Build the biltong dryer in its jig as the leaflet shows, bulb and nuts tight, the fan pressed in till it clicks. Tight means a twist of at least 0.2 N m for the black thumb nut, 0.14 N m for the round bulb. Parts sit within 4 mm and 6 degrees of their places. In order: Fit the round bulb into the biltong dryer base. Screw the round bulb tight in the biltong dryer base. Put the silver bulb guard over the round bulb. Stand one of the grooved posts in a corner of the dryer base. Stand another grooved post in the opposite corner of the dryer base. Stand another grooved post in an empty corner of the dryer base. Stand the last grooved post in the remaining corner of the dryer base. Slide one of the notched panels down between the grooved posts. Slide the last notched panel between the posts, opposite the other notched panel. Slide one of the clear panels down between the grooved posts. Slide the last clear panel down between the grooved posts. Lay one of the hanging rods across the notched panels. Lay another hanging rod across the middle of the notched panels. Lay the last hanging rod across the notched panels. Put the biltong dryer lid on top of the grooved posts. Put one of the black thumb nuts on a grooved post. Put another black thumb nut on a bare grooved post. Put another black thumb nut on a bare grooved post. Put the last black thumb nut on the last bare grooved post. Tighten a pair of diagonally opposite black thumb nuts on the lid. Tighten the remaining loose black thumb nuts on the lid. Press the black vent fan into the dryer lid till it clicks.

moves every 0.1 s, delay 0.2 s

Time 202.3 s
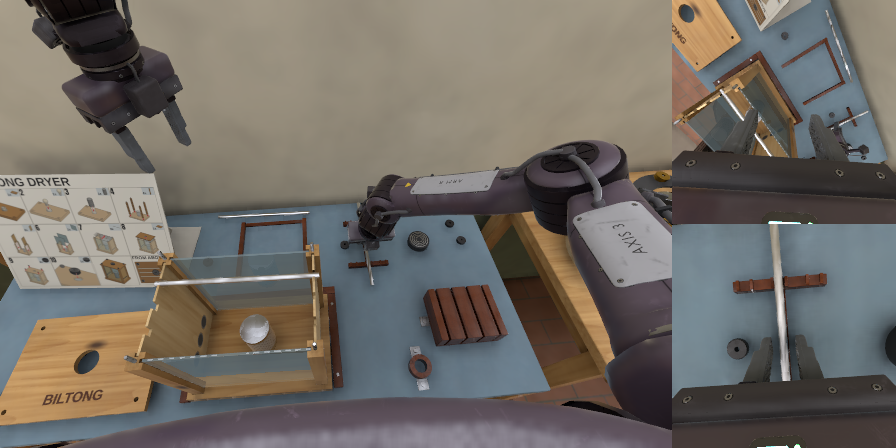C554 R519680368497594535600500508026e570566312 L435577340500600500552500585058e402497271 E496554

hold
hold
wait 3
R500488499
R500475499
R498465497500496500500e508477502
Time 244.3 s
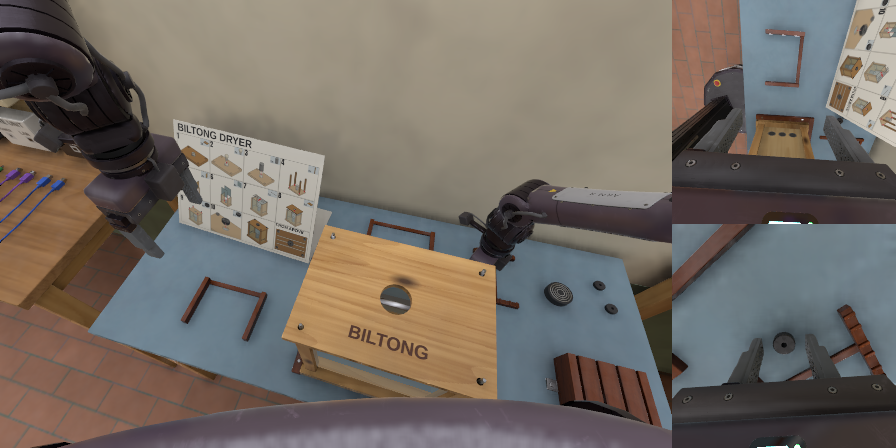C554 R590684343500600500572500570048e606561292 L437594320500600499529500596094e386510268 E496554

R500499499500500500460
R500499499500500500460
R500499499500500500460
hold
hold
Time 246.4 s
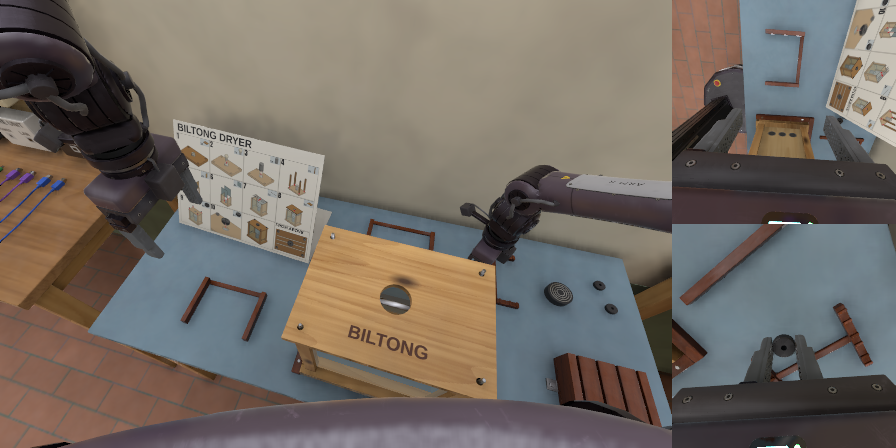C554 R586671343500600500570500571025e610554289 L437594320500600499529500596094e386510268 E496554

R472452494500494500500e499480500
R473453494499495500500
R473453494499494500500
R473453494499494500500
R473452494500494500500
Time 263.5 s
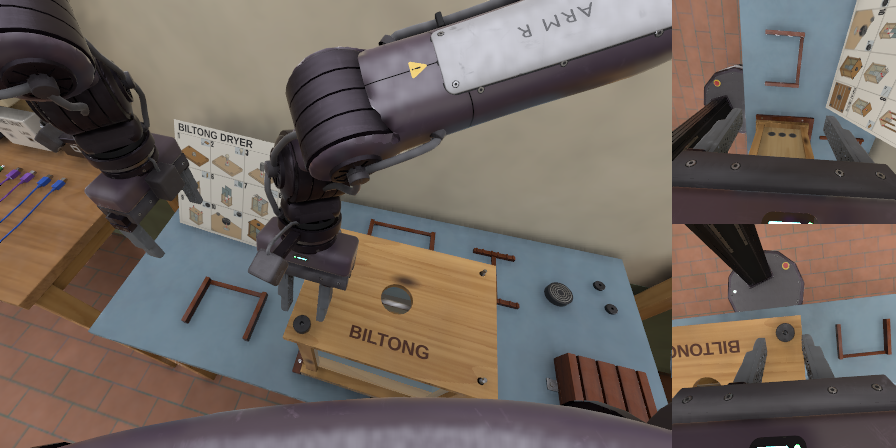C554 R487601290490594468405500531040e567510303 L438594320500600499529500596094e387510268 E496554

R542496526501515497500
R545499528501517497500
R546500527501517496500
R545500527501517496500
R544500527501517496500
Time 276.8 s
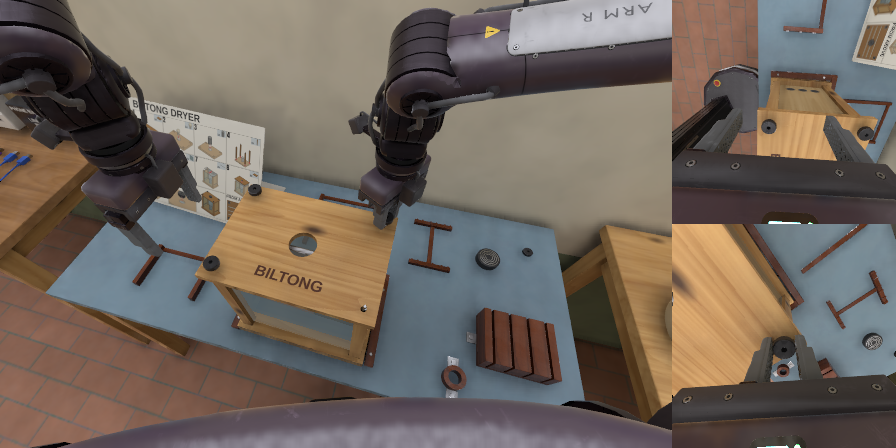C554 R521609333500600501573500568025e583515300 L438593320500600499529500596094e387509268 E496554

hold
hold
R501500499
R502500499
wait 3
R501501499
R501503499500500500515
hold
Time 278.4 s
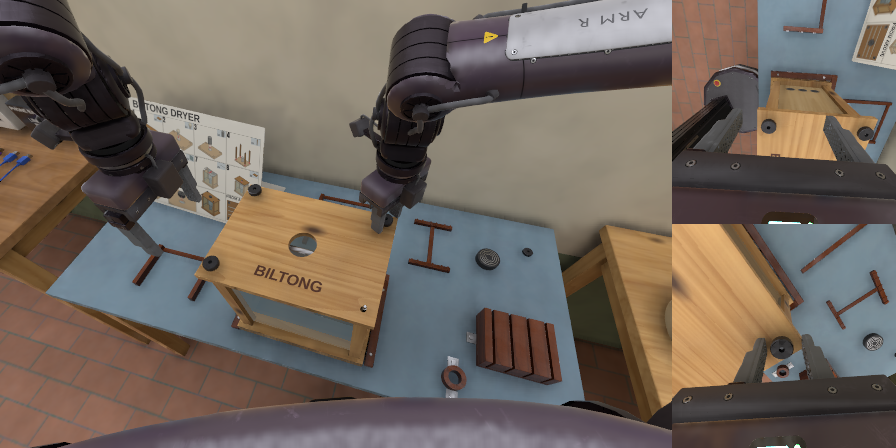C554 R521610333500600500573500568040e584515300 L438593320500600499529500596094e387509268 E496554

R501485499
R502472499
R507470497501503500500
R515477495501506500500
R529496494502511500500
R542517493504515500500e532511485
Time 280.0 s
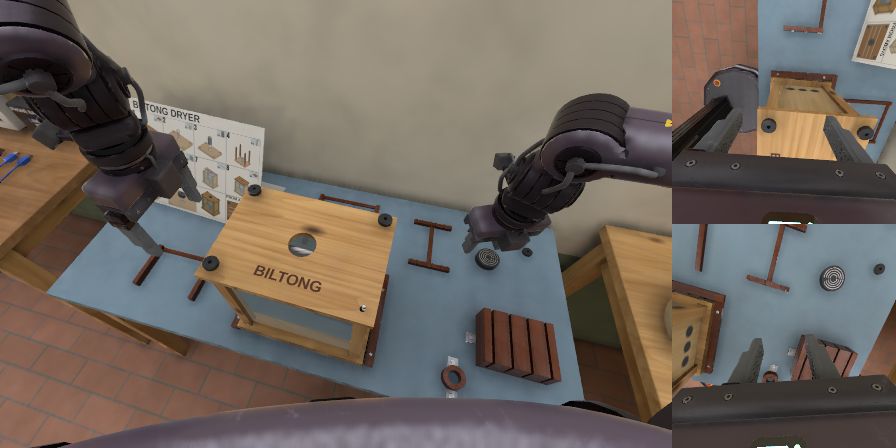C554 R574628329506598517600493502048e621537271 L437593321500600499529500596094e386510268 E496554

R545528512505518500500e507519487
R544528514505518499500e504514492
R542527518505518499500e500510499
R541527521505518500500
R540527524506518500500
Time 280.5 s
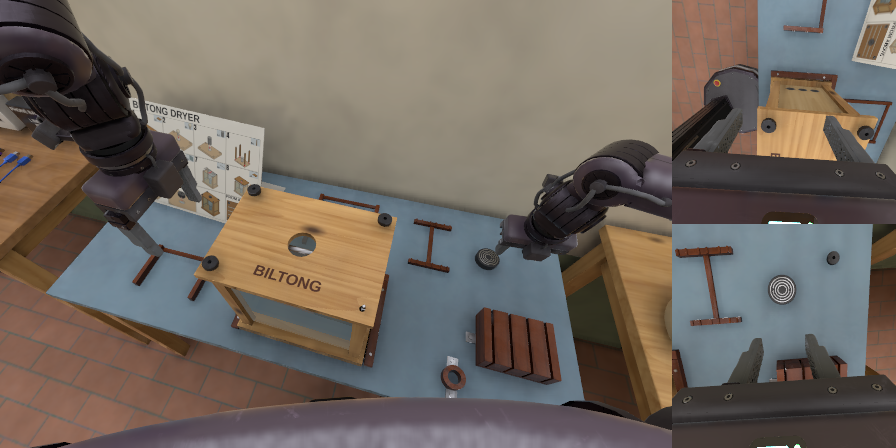C554 R599645337514597521594494467048e624548263 L437593321500600499529500596094e386510268 E496554

R539527526506518500500
R538526526505518500500
R537526526505517500500
R533529525505515500500
R527531522504512500500
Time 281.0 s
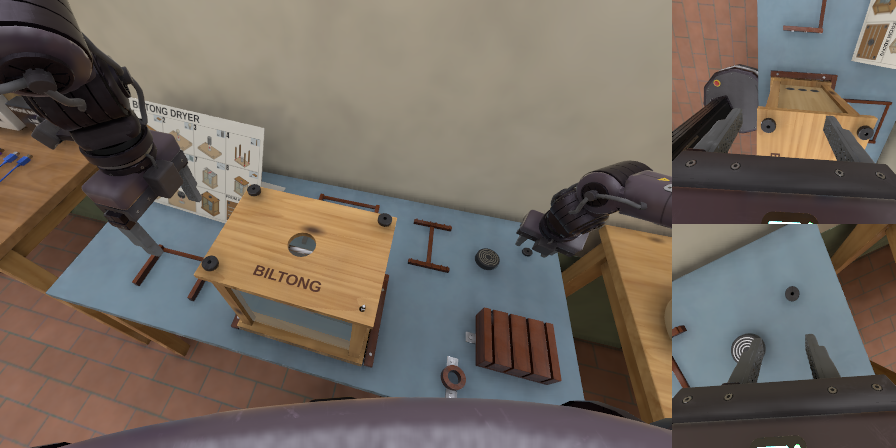C554 R622661350521595523578498437048e620552273 L437593321500600500529500596094e386509268 E496554

R518531516
R508528511502502500500
R501516506
hold
R498498500
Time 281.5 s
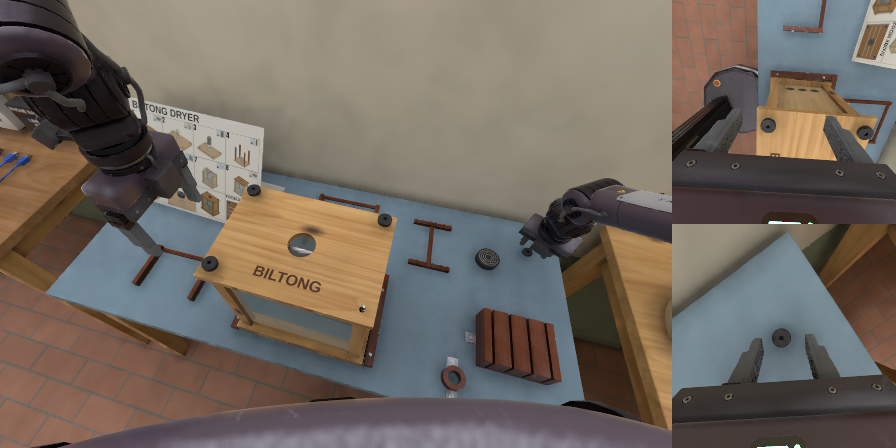C554 R632676357524594524569500428048e614560283 L437593320500600499529500596094e386509267 E496554

hold
hold
hold
R498499500
R497498500
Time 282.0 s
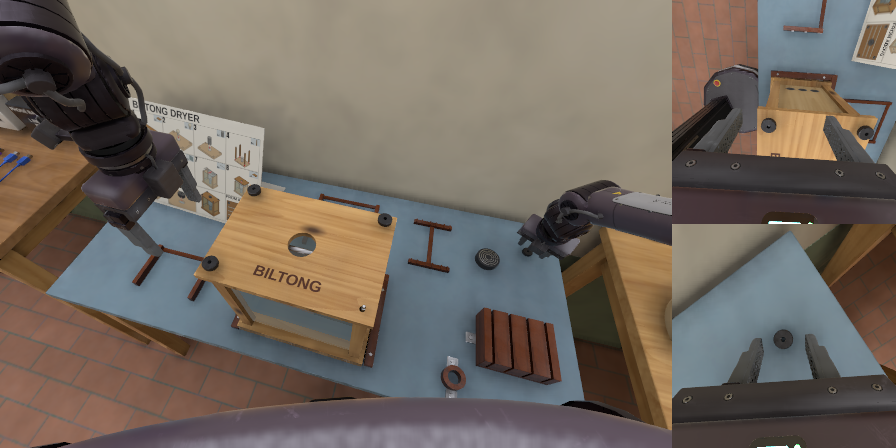C554 R631676357524594524570501428048e613561284 L437593320500600499529500596094e386509268 E496554

hold
hold
hold
R501506500
R502512501499500499500
R502515501
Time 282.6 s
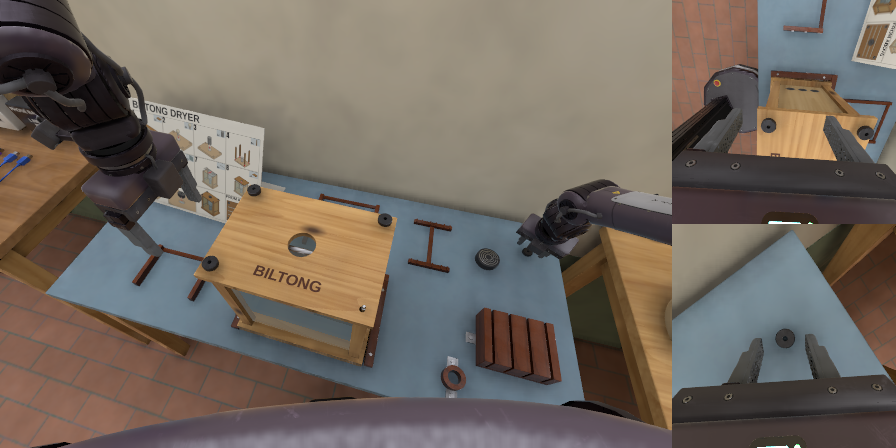C554 R631676358524594525570501428048e613561284 L437593320500600499529500596094e386509268 E496554

R502513502
R501507501
hold
hold
R500499499500500500460
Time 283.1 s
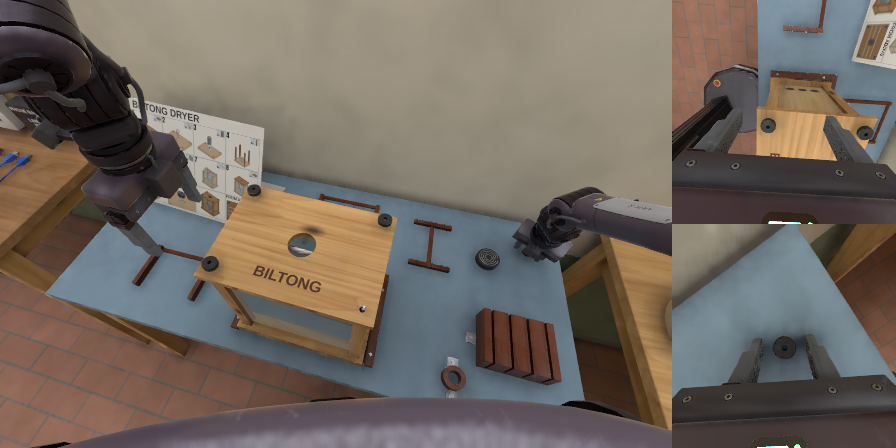C554 R632683359525594523570499428048e609566287 L437593320500600499529500596094e386509267 E496554

R500499499500500500460
R499498499500500500460
R499498499500500500460
R499498499500500500469
hold
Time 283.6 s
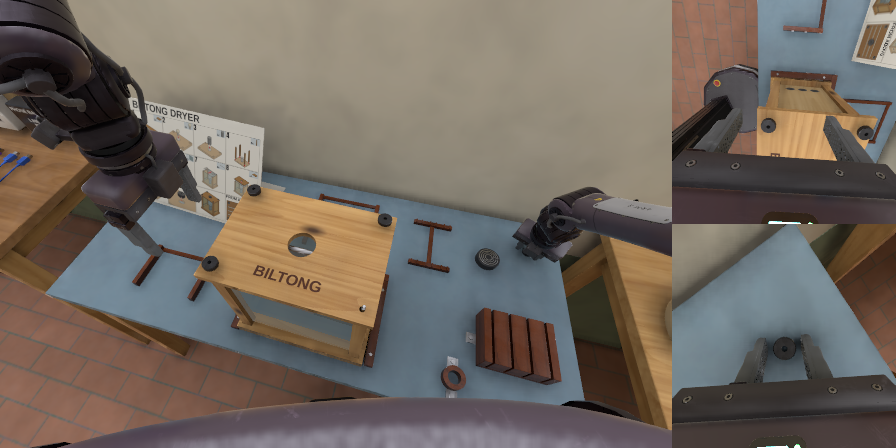C554 R632683359525594523570499428025e609566287 L437593320500600499529500596094e386509268 E496554

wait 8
R500499498
hold
hold
hold
R499486499
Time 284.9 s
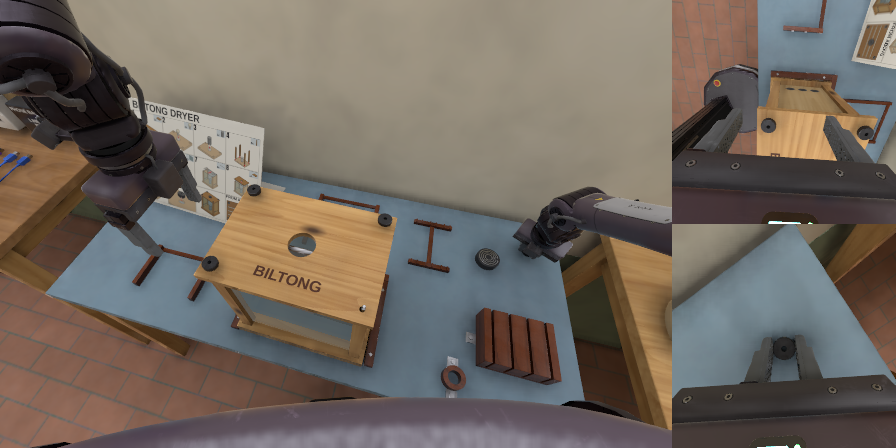C554 R632683359525594523570499428024e609566287 L437593320500600499529500596094e386509268 E496554

R497474499
R489467502501501502500
R479465505501502504500
R470462508500502506500
R464459509500502507500
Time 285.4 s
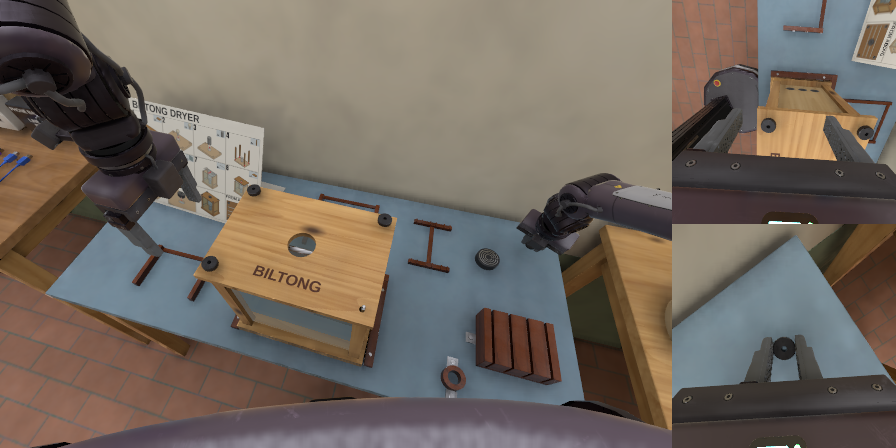C554 R628670360522594524569502427024e614558283 L437593320500600499529500596094e386510268 E496554

R463458510500503507500
R463458510500503507500
R463458510501503508500
R463458509501503508500
R462458508500503507500
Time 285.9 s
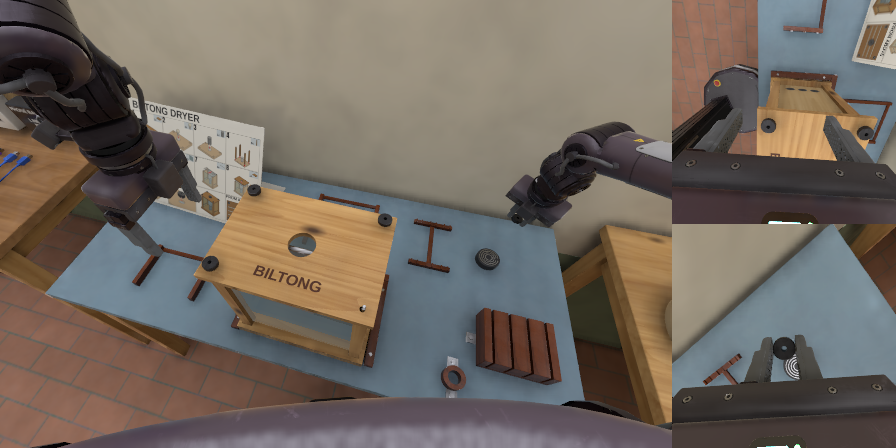C554 R610650366512596524565511425024e615552282 L437593320500600499529501596094e386509268 E496554

R460459509500503507500
R459461508500503508500
R458462507499503508500
R456463506499503508500e488487514
R454465505499504508500
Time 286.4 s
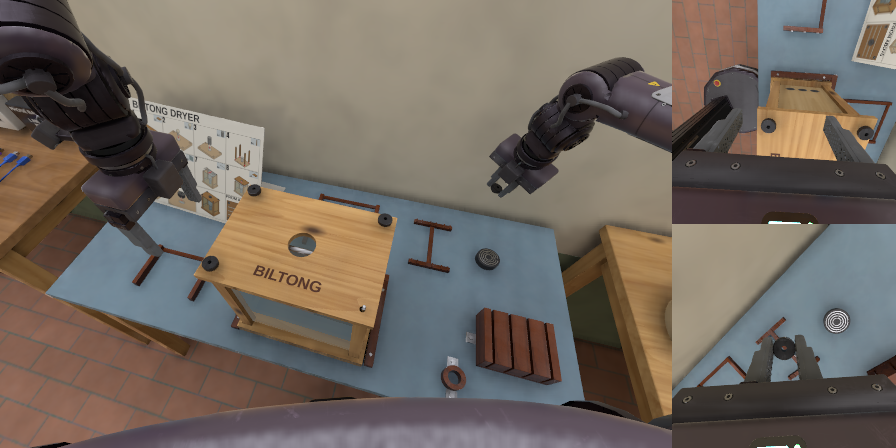C554 R587626371498597525557521421024e613546285 L437593320500600499529500596094e386509268 E496554

R452468503498504508500
R450471500498503508500e483489517
R448475498497503509500e482485516
R447479495496504509500e481483515
R446483492495504508500e480486515
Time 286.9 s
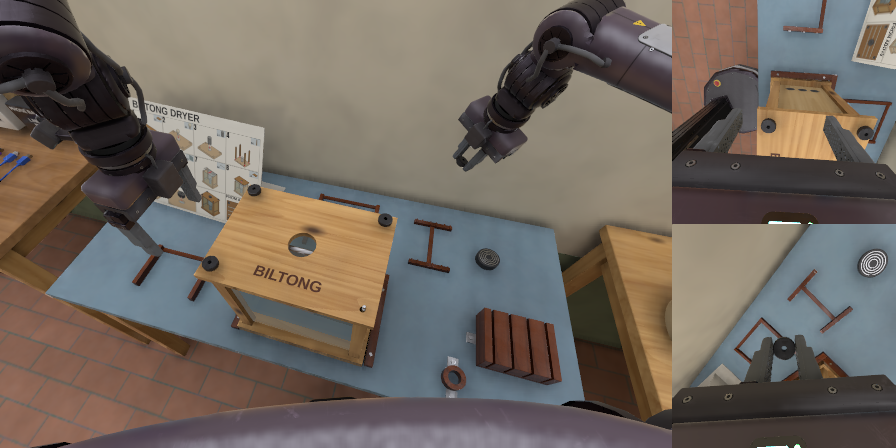C554 R563611373486596522549526417024e608540291 L437593320500600499529500596094e386510267 E496554

R446485488495504507500e480492515
R446488485494504507500e480496515
R447491481493504506500e480493513
R449495476492504505500e478492513
R451497471492505503500
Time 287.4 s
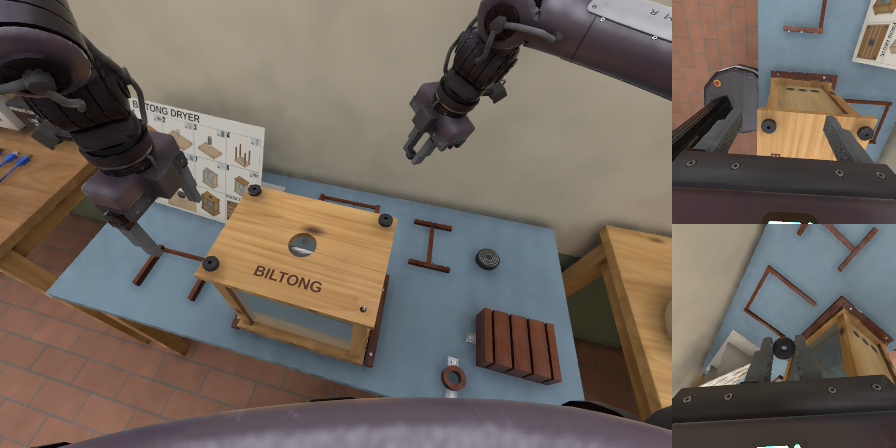C554 R531602367473595513537523410024e596533300 L437593320500600499529500596094e386509267 E496554

R454498467491505502500e479495511
R458499463491505500500e478492510
R462499459491506498500e478492509
R467500454490507496500e477488507
R474500450490508493500e476483505
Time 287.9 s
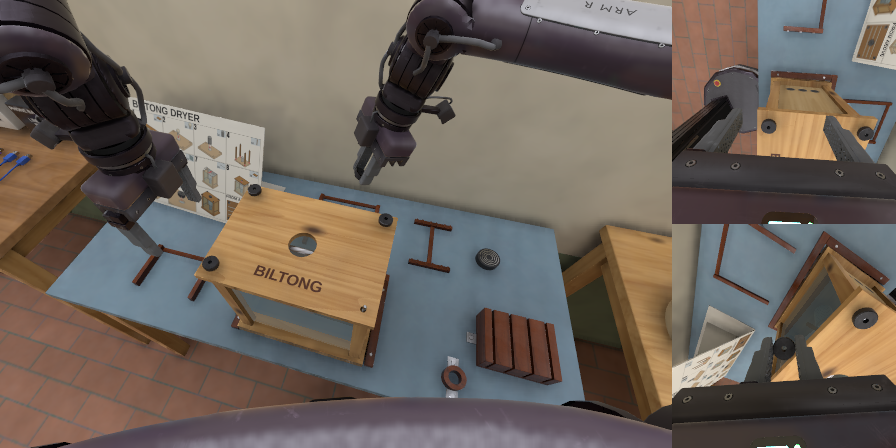C554 R506602349473596500527508404024e586529305 L438593320500600499529500596094e387509267 E496554

R480500448491509491500e474480503
R488500448493510488500e474477500
R495500449494510486500e473476498
R502500453496511486500e474475495
R508500457498511485500e475475492
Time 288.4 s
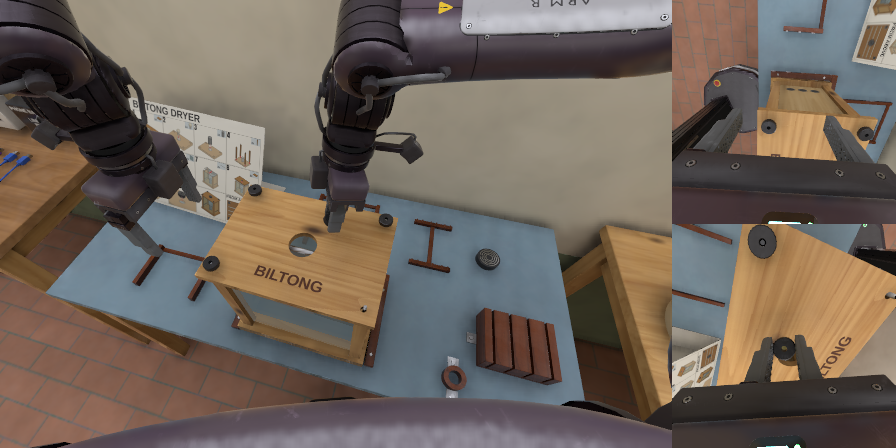C554 R496602322490599489509490401024e573517306 L438593320500600499529500596094e387510268 E496554

R513500462500511485500e476478491
R516499466501511485500e477479490
R518498470502511485500e477476486
R520498472503511485500e477479486
R520498474504511485500e479483488
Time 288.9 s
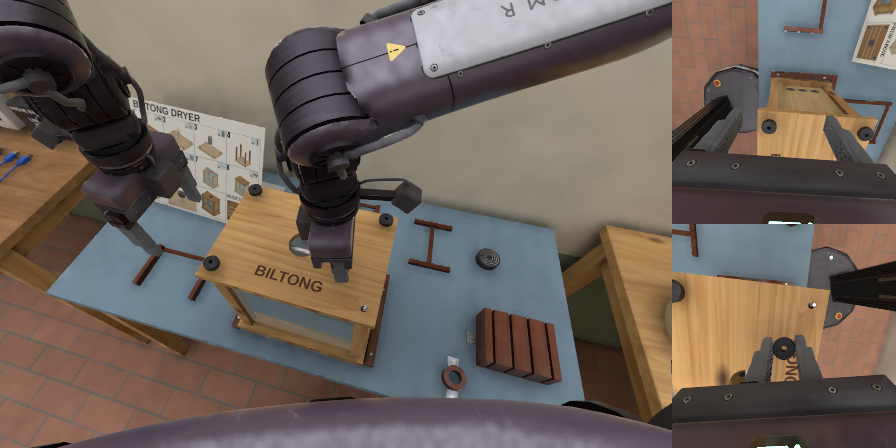C554 R503602302516598489485491402024e560504300 L438593320500600499529500596094e387509268 E496554

R519497477504509487500e480486489
R512498486502505492500e488492493
Re495498497
hold
hold
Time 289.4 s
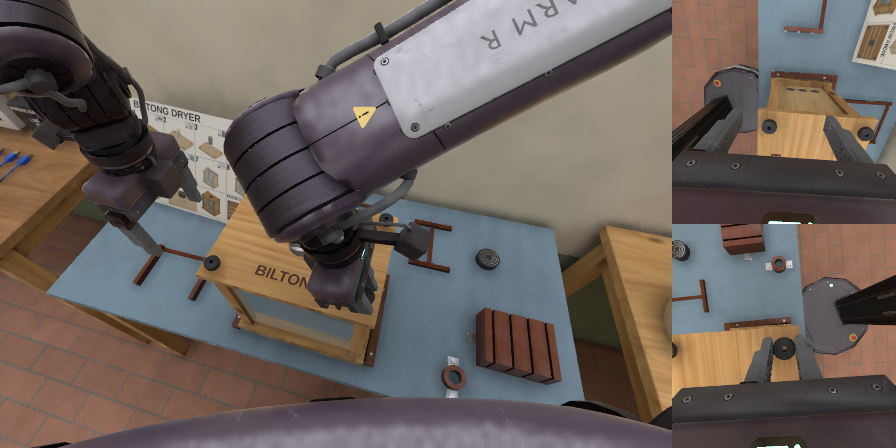C554 R510601293533594490471500404024e553498296 L438593321501600499529500596094e387509268 E496554

hold
hold
R502500498
R502501498
R502501498
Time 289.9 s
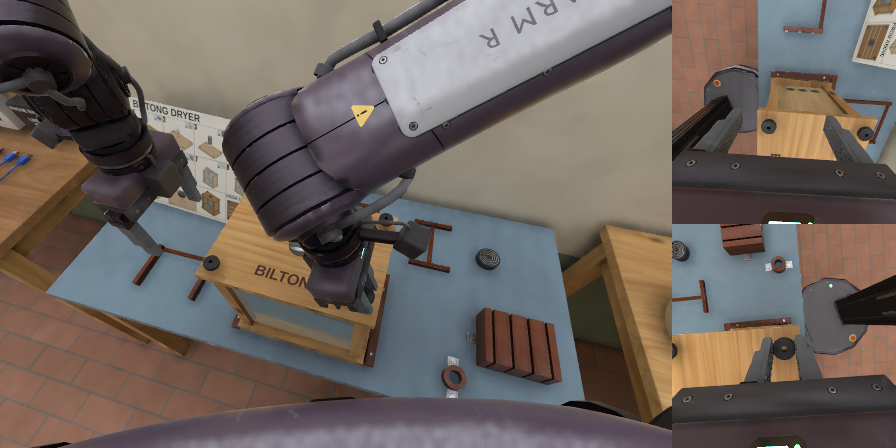C554 R509601293533594490472500404024e553498295 L438593321500600499529500596094e387509268 E496554

R501500499500501500500
R501499499
hold
R502501499
R502503499
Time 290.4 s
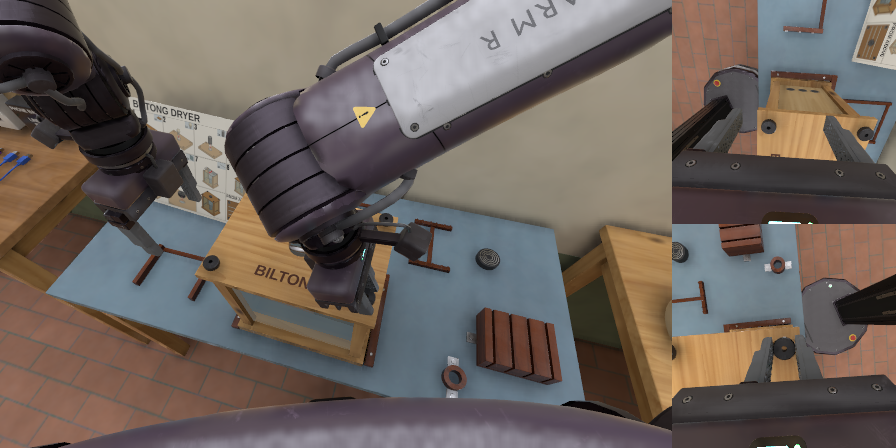C554 R510601293533594490471500404024e553498295 L438593321500600499529500596094e387509268 E496554

R502506499
R502511499
R501512499
R501509499
R501506499
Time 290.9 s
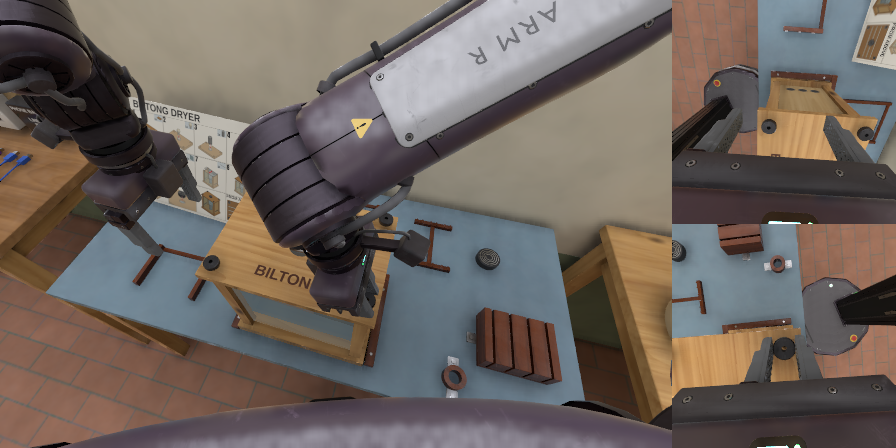C554 R510605293533594490471500404024e552500297 L438593321500600499529500596094e387509268 E496554

R501505499
R501504499
hold
hold
hold
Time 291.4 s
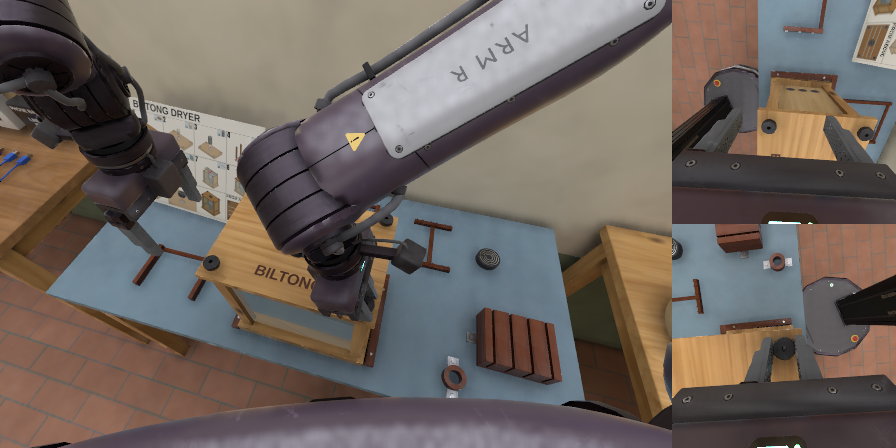C554 R510609293533594490471500404024e551502299 L438593320500600499529500596094e387509268 E496554

hold
hold
R502499499
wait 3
R501501500
R501503500500500500516
R501503499
hold
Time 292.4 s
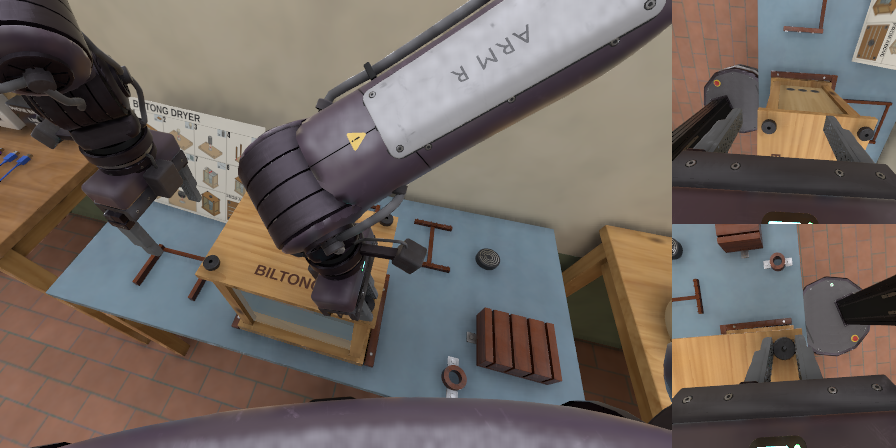C554 R510609293533594490471500404024e551502299 L438593321500600499529500596094e387509268 E496554

hold
hold
hold
R497487500
R493475502
R492470505500499501500e502484486
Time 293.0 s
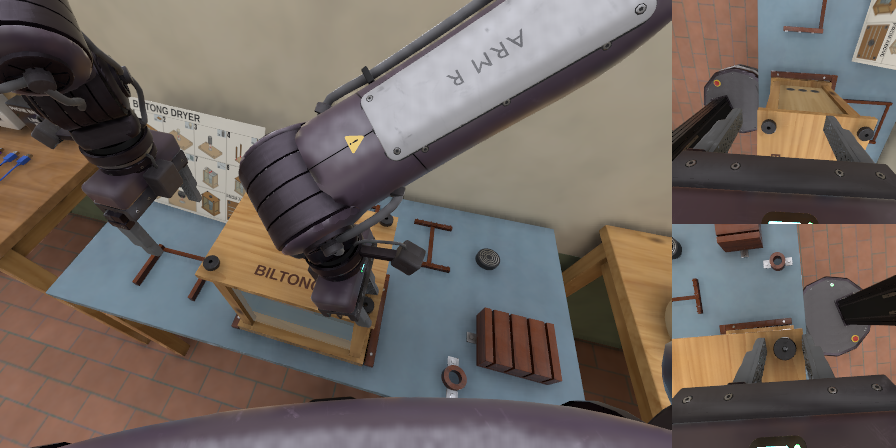C554 R510609293533594490471500404040e551501298 L438593320500600499529500596094e387509268 E496554

R495472510501499503500e505484486 L503500497500499500500
R503482524501497506500e517491492 L510504491500495500500
R513494537502495509500e528498497 L519509484500491500460
R519501544502494511500e535503499 L523512481500489501460
R520503546502494512504e535506499 L522511482501489501460
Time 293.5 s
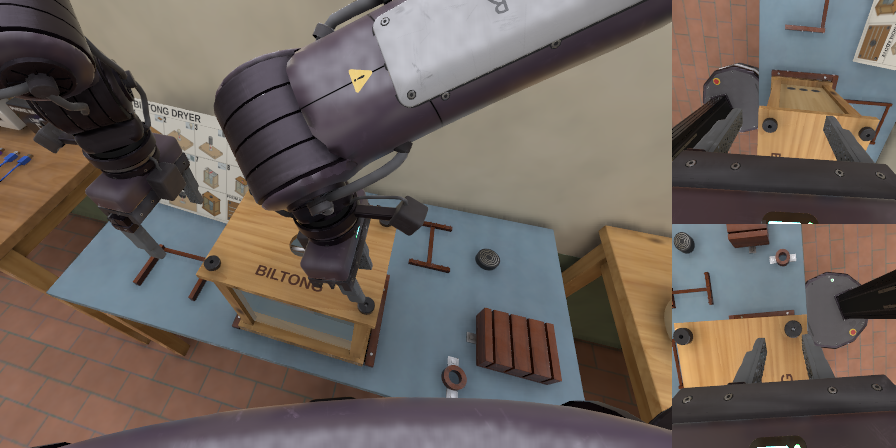C554 R509596302527596492474499403040e560496293 L440595318501600499524500597094e388510269 E496554

R519503546503494512500e533508500 L513506488501493500500
R518502545503494512500e531509500 L504501494500498499460
R515502539503495510500e525509500 L500499498500500499473
R513502530503497508500e517508500 L500500499
R508501516502498504500e509505501
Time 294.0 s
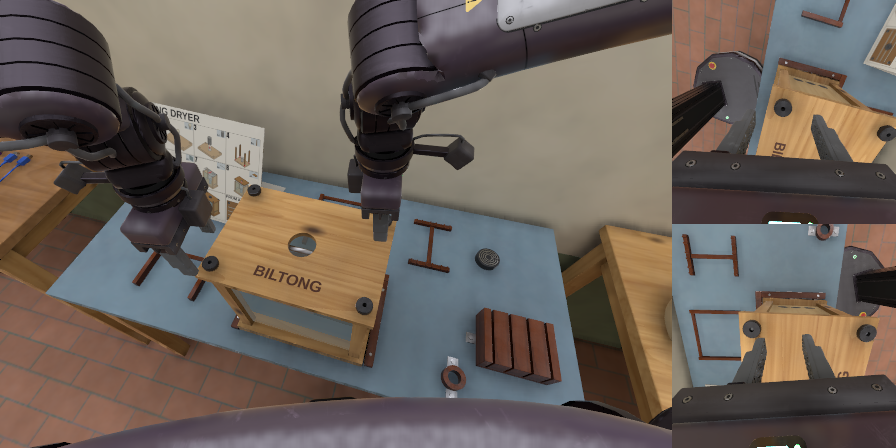C554 R517598325507600497485498401044e574499292 L447599312500600500512500599057e387511270 E496554

Re502503501
hold
hold
hold
hold
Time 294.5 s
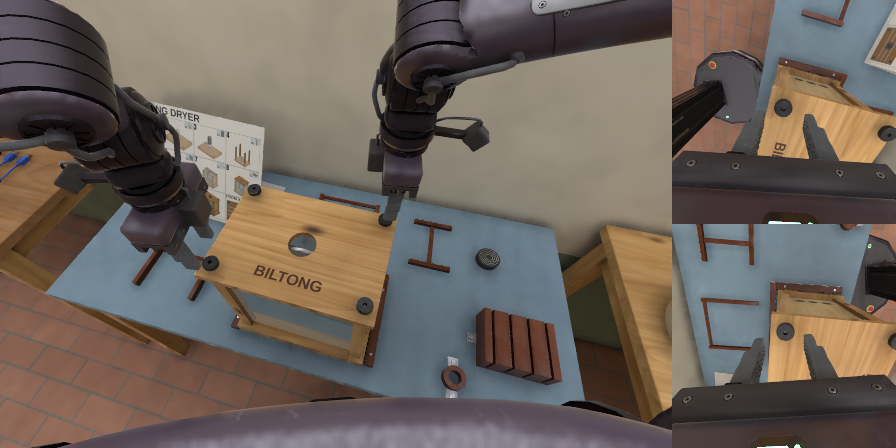C554 R521598333500600500488500401044e579501292 L447599312500600500512500599044e387511270 E496554

hold
hold
L502499499
hold
hold
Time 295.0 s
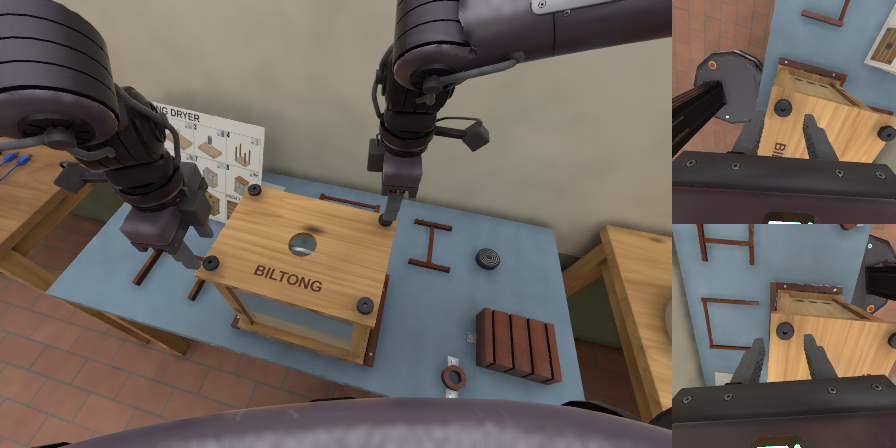C554 R521598333500600500488500401044e579501292 L447599312500600500512500599044e388510270 E496554

L501500498
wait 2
R500502498 L501501499
R499503498500497501500 L501503498500496501500
R499503498500480501500e501506506 L501503498500478501500
R501502499500461500500 L501502499500458500500
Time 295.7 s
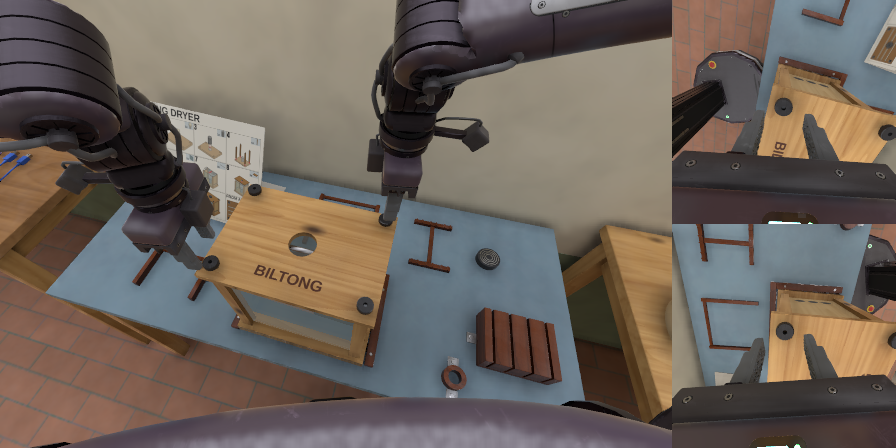C554 R521599333500600500489500401044e579501292 L447599312500600500511500599044e388511271 E496554

R501502499500453500500e498502503 L500501499500449500500
R500501499500451500500 L500501499500447500500
R500501499500451500500e498501501 L500501499500447500500e500504503
R501501499500451500500e500505503 L501502498500448500500e503495500
R501502498500452501500 L501502498501448500500e504495500
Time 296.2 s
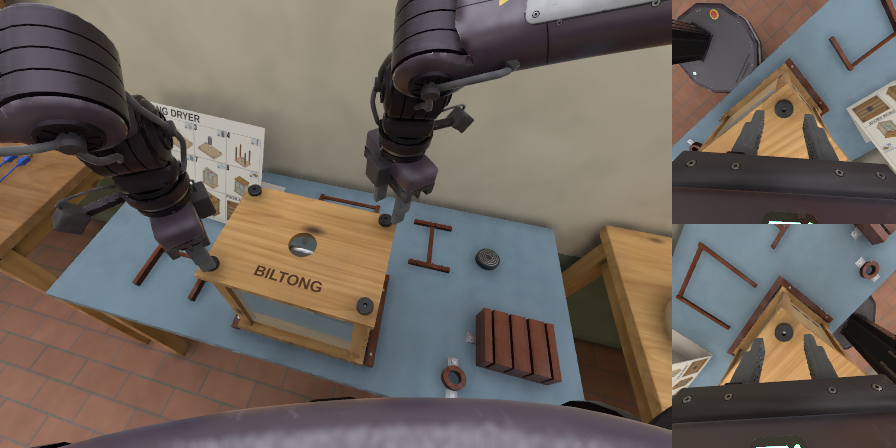C554 R521601333500600500561500420044e579502293 L447601312500600500434500576044e387514272 E496554

R501502499500452501500e500503503 L501501499501447500500
R501501499501451500500 L501501499500447500500
R500501499501451500500e499503503 L500501499500447500500e500505505
R500501499500451500500 L500502499500447500500
R501502499500452500500e498501502 L500502499500447500500e503496501
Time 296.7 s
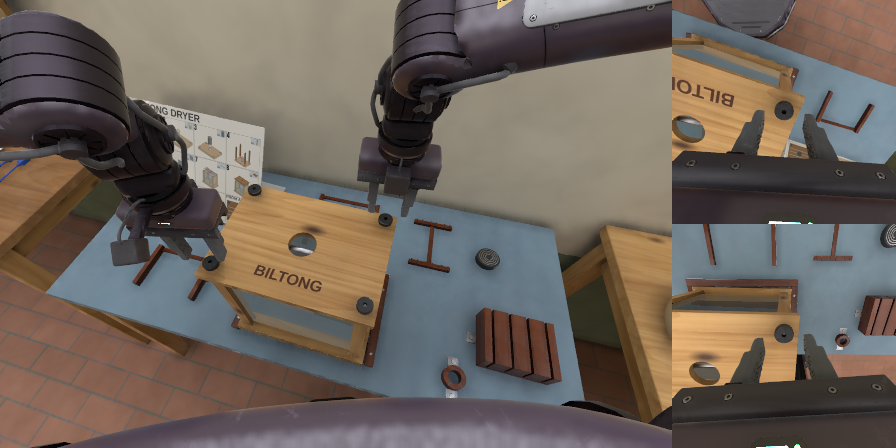C554 R521602333500600500600500491044e579503293 L447602312500600500400500496044e387514273 E496554

R501501499501452500500e501504503 L500501499500448500500
R501501498500451501500 L501500498500448501500
R501502498500451501500e499504503 L501501498500447500500e501504504
R500502499500451500500 L501502499500447500500
R500502499500452500500e496500501 L500502499500447500500
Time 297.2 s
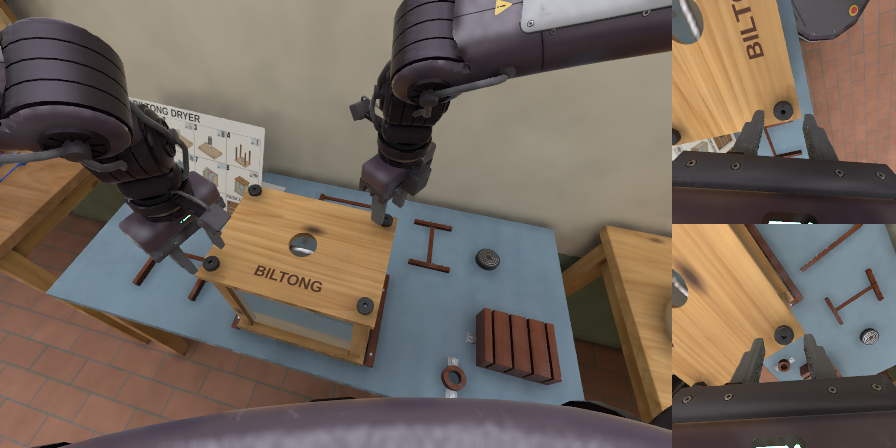C554 R521603333500600500559501580044e580504294 L447603312500600500459500409044e387514273 E496554

R500501499500452500500e499503503 L500502499500447500500e503496501
R500501499500451500500 L500501499500448500500
R501501499500451500500e500503503 L501500499500447501500e502500503
R501502499500451501500 L501501499500447500500
R501502499500451501500 L501502499500448500500e500504503
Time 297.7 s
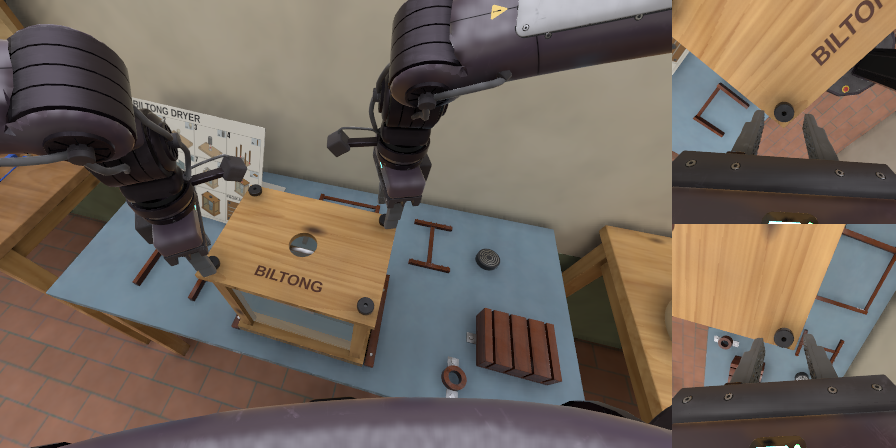C554 R521604333500600500471501596044e579504295 L447604312500600500555500416044e387515274 E496554

R501501499501452500500 L500502499500448500500
R500502498501455500500 L500502499500451500500
R500508498500472500500 L500508498500469500500
R501513499500490500492 L501513499500489500492
R501512500 L501512499
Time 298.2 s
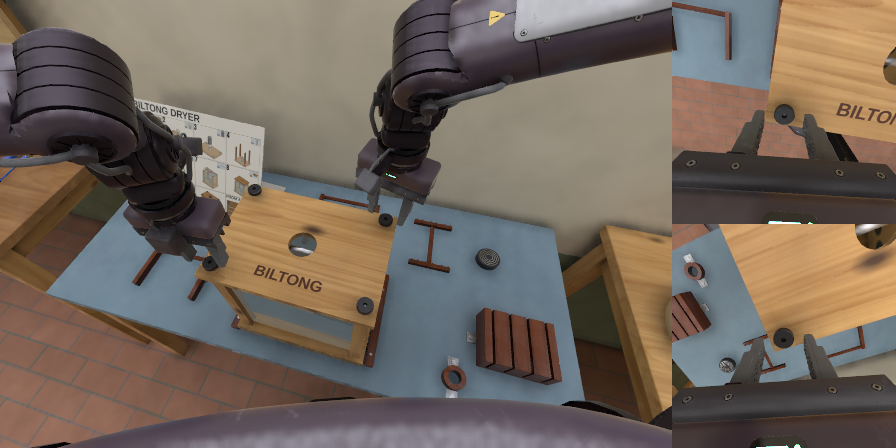C554 R520605333500600500408500540044e577502294 L447606312500600500600500494044e386518275 E496554

R501507500 L501507499e502499503
Le502498502
R500500498
hold
R500500499500500500464 L500500499500500500464
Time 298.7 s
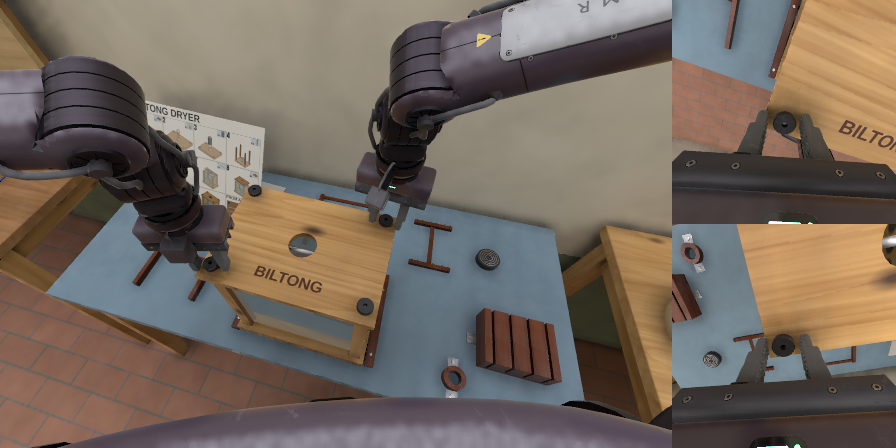C554 R521610333500600500407500537036e576503295 L447610311500600499600500498036e386519276 E496554

hold
R501499499
hold
hold
hold
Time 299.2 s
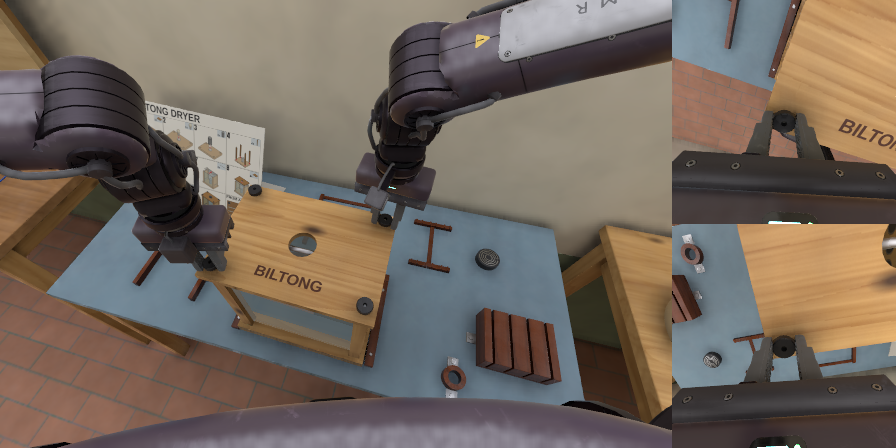C554 R520610333500600500407500537025e576504296 L447610312500600499600500498024e386519276 E496554

R501500499
R501501499500504500500 L501501499501504500500
R501501499500523500500 L501501499501523500500
R500501499500543500500 L501501499500543500500e504496501
R500501499500553500500 L501501500500552500500
R501501499499555500500 L500501500500554500500
R501501499499555500500 L500501499500554500500e504494501
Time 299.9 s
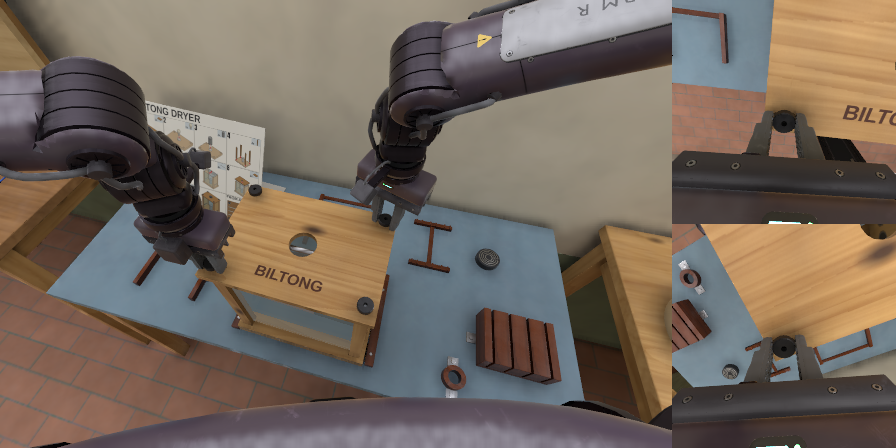C554 R521610333500600500424500565025e578506297 L447610312500600500594500466024e387518276 E496554

R501501499500555500500 L501501499500554500500
R500501498500554500500e503510505 L501501498500554500500
R500501498499554500500 L501501499500554500500e504494500
R500501498499555500500 L500501499500555500500
R500501499499555500500 L500501499500555500500e504494500
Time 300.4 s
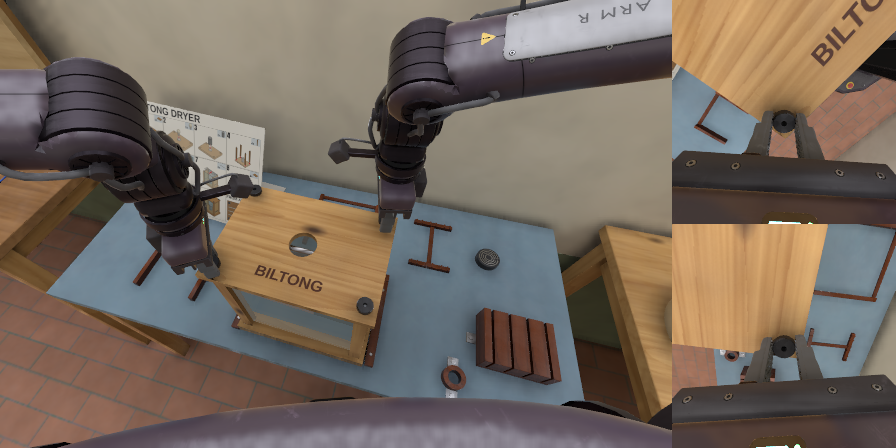C554 R520610333500600500527500596025e582513300 L447610312500600500511500401024e388515275 E496554

R501501499499555500500 L501501498500554500500
R501501498499555500500 L501501498500554500500
R500501498500555500500e502510504 L500501499499554500500e499505502
R500501498500554500500e499502501 L500501499499554500500
R500501498499554500500e499498500 L500501498499554500500
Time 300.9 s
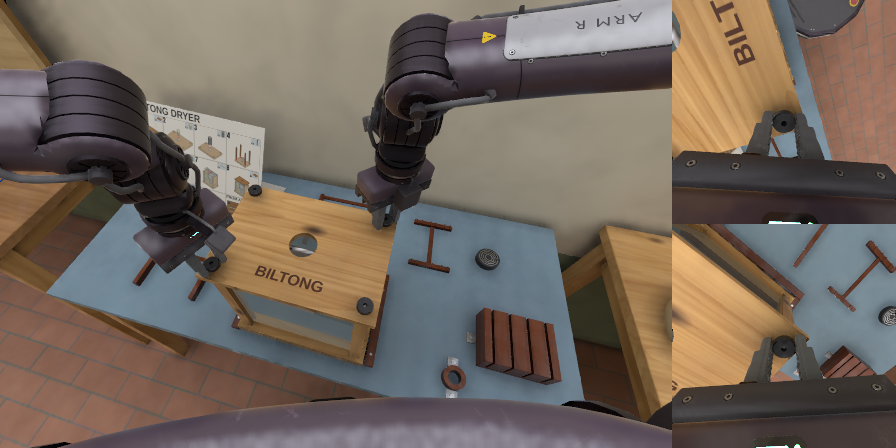C554 R521610333500600500593500536025e584518301 L447610312500600501428500431024e389512275 E496554

R500501498500555500500 L500501498500554500500
R500501498500555500500e499501501 L500501498500555500500e498505503
R500501499500555500500e498500501 L500501499499555500500
R500501499500554500500 L500501499499554500500
R500501499500554500500e499501501 L500501499500554500500
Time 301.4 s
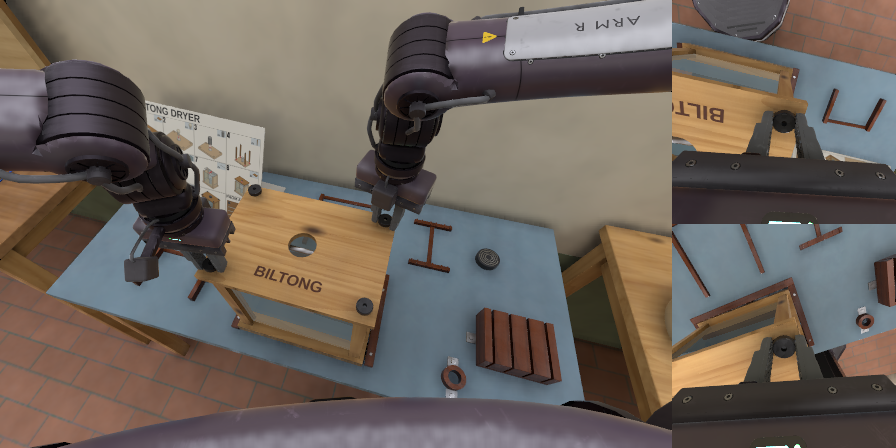C554 R520610333500600500572500431025e584518302 L447610312500600500407500536024e389513275 E496554

R501501499500555500500e498498500 L500501498500554500500e499503502
R500501498500555500500e499501501 L500501498500554500500
R500501499500554500500e499499500 L500501499499554500500
R500501499500554500500 L500501499499554500500
R500501499500554500500e500504502 L500501499500554500500e498506504
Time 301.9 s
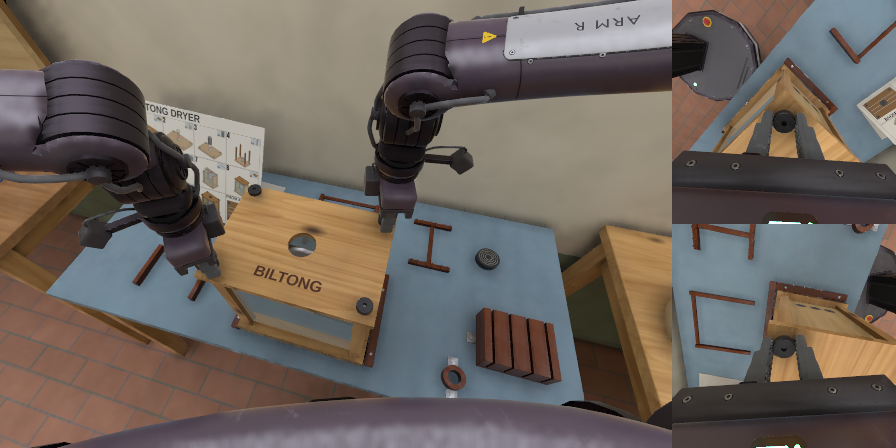C554 R521610333500600500478500402025e584518302 L447610312500600500481500598024e390512275 E496554

R500501499500554500510e498498500 L500501499500555500510
R500501499500554500508 L500501499499555500509
R500501498500551500500e501507503 L500501499500550500500
R501501499500532500500 L500501499500531500500
R501499499500511500500 L500499499500511500500
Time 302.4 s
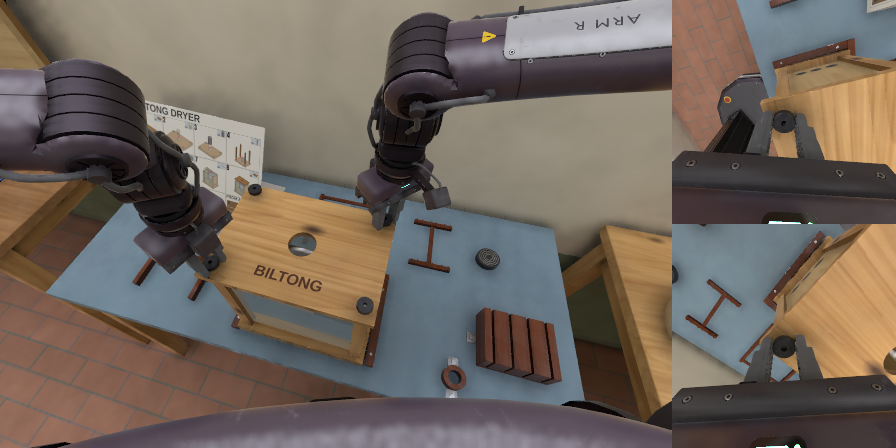C554 R521610333500600500409500458030e584519302 L448610312500600500567500574028e389513275 E496554

hold
R500499498
hold
hold
hold
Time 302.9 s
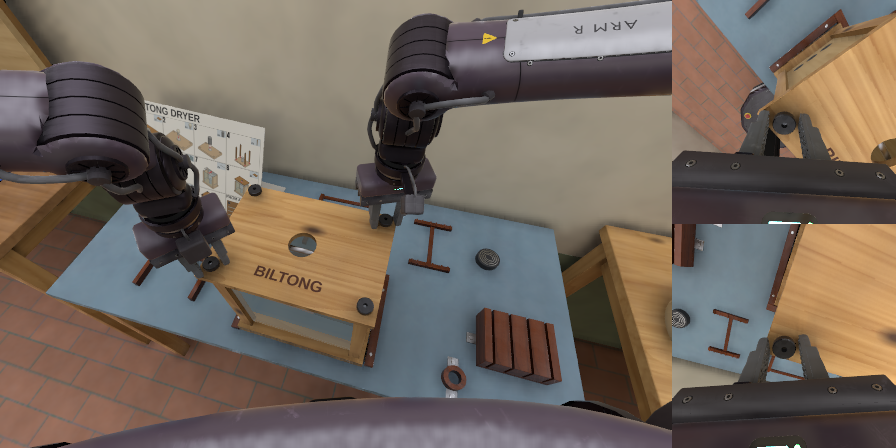C554 R521611333500600500401500486033e585520302 L447611312500600500585500553033e389512274 E496554

R500500499500478500500 L501500499500478500500
R500499499500457500500e496492498 L501500499500457500500
R501499499500449501500 L500499499500449500500
R500500499500449500500e495491498 L500499499500449501500
R500500499500449500500 L501500499500449501500
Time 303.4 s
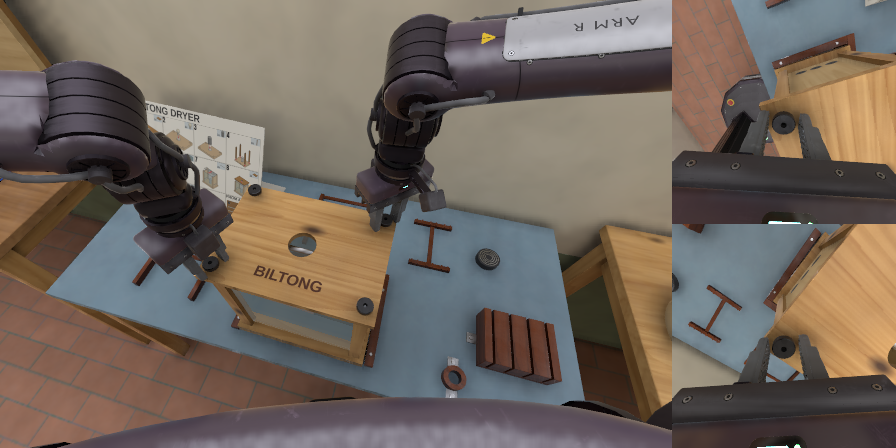C554 R521611333500600500421499439033e584517301 L447611312500600500547500588033e388514275 E496554

R501499499500448500500e494490497 L501500499500448500500e499505503
R501499499501448501500 L501499499501448500500
R500499498501449500500 L500499498501449500500
R501499498500449500500e492490497 L500500498500449500500e499505502
R500500499500449500500 L500500499500448500500
